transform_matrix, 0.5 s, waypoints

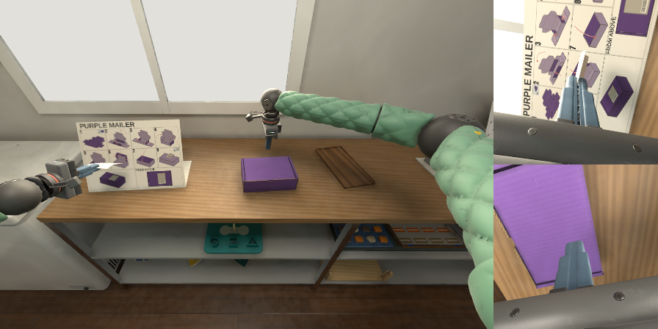R 854 -91 982, 2 0 -100, 100 6 2, 0. L 652 529 1032, 92 -20 -34, -33 8 -94, 0. Base. Head 0 40. Camera 146 4 1480, 76 0 -65, 0 -100 0
right matrix: -0.064 0.998 0.025 0.854 0.998 0.064 0.001 -0.091 0.000 0.025 -1.000 0.982; gripper: 0.000
left matrix: -0.216 -0.334 0.917 0.652 -0.976 0.076 -0.202 0.529 -0.002 -0.939 -0.343 1.032; gripper: 0.000
base: 0.000 0.000 0.000
head: -0.001 0.699

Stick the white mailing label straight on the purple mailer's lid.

right matrix: -0.064 0.998 0.025 0.854 0.998 0.064 0.002 -0.091 0.000 0.025 -1.000 0.982; gripper: 0.001
left matrix: -0.213 -0.285 0.935 0.679 -0.977 0.065 -0.203 0.331 -0.003 -0.956 -0.292 1.023
head: 0.002 0.699
